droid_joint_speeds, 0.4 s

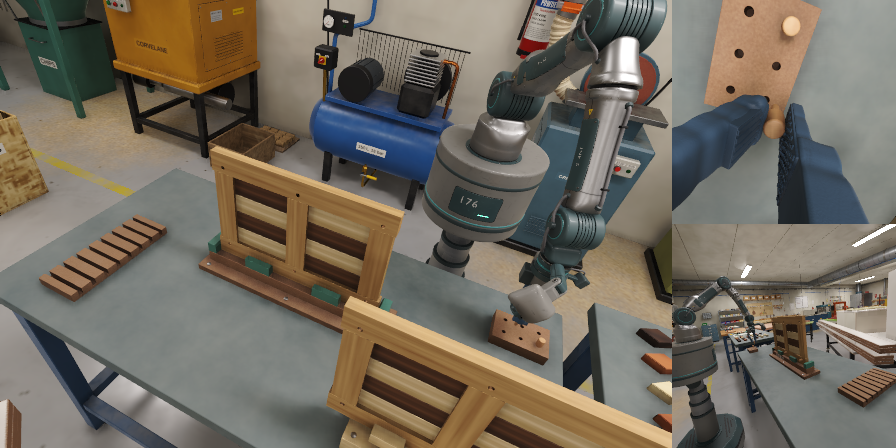R joints -17 46 107 -3 23 111, 551 157 868, 7 0 -100, 100 -1 7, 14. Torso joints 255. Base. Camera 1249 -82 1535, -74 -24 -63, -39 92 10

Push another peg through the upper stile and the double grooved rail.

[0.36, -0.39, 0.47, -0.37, -0.51, -0.22, 1.00, 0.000, 0.000, 0.000, 0.000]
